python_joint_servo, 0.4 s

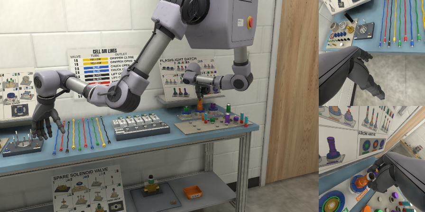R joints -7 17 101 -20 -98 96, 343 -469 983, 0 0 -100, -12 -99 0, 8, tips 10 31 124, 22 62 125, 5 46 62, -12 43 55, -28 40 51. L joints 17 27 85 26 -87 3, 492 451 1021, -37 -5 -93, -93 -7 37, 96, tips 15 12 123, 26 -105 124, 5 -106 125, -16 -106 122, -40 -102 103. Torso joints 661. Base. Camera -441 945 1402, 60 -75 -28, -79 -62 -3
right.servo_j([-0.123, 0.291, 1.758, -0.349, -1.718, 1.681])
right.gripper.move(0.008)
right.move_thumb(0.010, 0.031, 0.124)
right.move_index(0.022, 0.062, 0.125)
right.move_middle(0.005, 0.046, 0.062)
right.move_ring(-0.012, 0.043, 0.055)
right.move_little(-0.028, 0.040, 0.051)
left.servo_j([0.305, 0.468, 1.477, 0.461, -1.524, 0.045])
left.gripper.move(0.096)
left.move_thumb(0.015, 0.012, 0.123)
left.move_index(0.026, -0.105, 0.124)
left.move_middle(0.005, -0.106, 0.125)
left.move_ring(-0.016, -0.106, 0.122)
left.move_little(-0.040, -0.102, 0.103)
torso.move(0.661)
base.move(0.000, 0.000, 0.000)

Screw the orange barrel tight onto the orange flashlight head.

right.servo_j([-0.084, 0.277, 1.722, -0.355, -1.782, 1.754])
right.gripper.move(0.000)
right.move_thumb(0.023, 0.065, 0.109)
right.move_index(0.019, 0.030, 0.108)
right.move_little(-0.028, 0.040, 0.050)
left.servo_j([0.306, 0.468, 1.476, 0.462, -1.524, 0.045])
